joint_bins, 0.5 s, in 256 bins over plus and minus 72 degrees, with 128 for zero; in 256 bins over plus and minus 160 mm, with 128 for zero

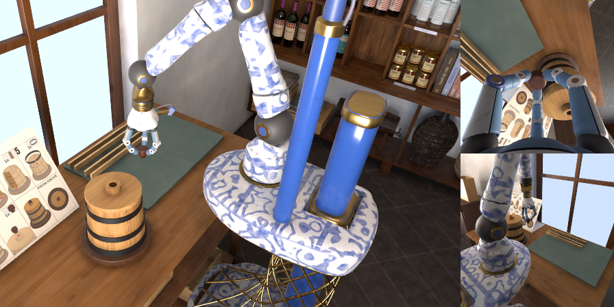R joints 14 20 44 121 -20 45 -77, 403 151 246, 1 0 -100, -49 87 -1, 25, tips 0 -20 146, 16 9 146, -20 11 146. Torso joints 591. Base. Camera -247 978 1049, 32 -73 -61, -88 -47 10

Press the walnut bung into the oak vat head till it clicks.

99 137 129 106 125 144 154 18 128 128 128 128 128 128 128 128 128 128 128 128 128
